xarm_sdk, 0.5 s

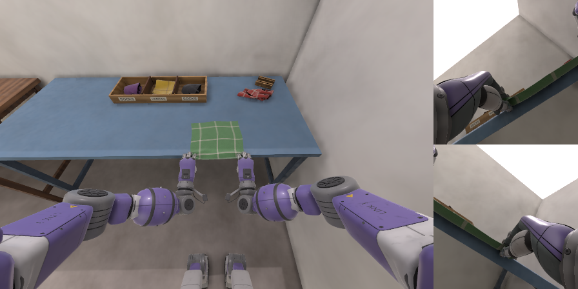R 481 -111 8, 87 0 -50, 50 0 87, 0, tips 14 41 126, 22 51 126, 3 49 126, -12 47 122. L 479 111 9, 86 0 -50, -50 1 -86, 0, tips 16 -42 126, 23 -53 126, 4 -49 125, -13 -47 122. Base. Head 0 54. Camera 121 0 601, 59 0 -81, 0 -100 0
right.set_servo_cartesian([481.2, -111.3, 8.1, 119.8, 0.0, 89.7])
right.set_gripper_position(0)
right.move_thumb(14.3, 41.0, 125.7)
right.move_index(21.6, 50.8, 125.8)
right.move_middle(3.4, 49.3, 126.1)
right.move_ring(-12.5, 47.4, 121.9)
left.set_servo_cartesian([479.3, 110.7, 8.8, -120.2, 0.3, -90.4])
left.set_gripper_position(0)
left.move_thumb(16.4, -41.8, 125.9)
left.move_index(23.0, -52.8, 126.4)
left.move_middle(4.1, -48.7, 125.3)
left.move_ring(-12.9, -46.7, 122.0)
base.move(0.0, 0.0, 0.0)
head.move(0.0, 54.0)

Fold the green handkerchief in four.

right.set_servo_cartesian([481.2, -111.1, 7.8, 119.8, 0.0, 89.8])
right.move_thumb(17.1, 66.6, 116.5)
right.move_index(19.7, 35.6, 119.4)
right.move_middle(4.5, 40.2, 122.3)
right.move_ring(-12.4, 47.6, 121.7)
left.set_servo_cartesian([479.3, 110.7, 8.8, -120.1, 0.3, -90.4])
left.move_thumb(17.7, -67.9, 114.9)
left.move_index(19.8, -36.2, 119.9)
left.move_middle(4.3, -42.2, 122.0)
left.move_ring(-12.9, -46.6, 122.0)
base.move(-0.1, 0.0, 0.0)
head.move(-0.1, 54.0)
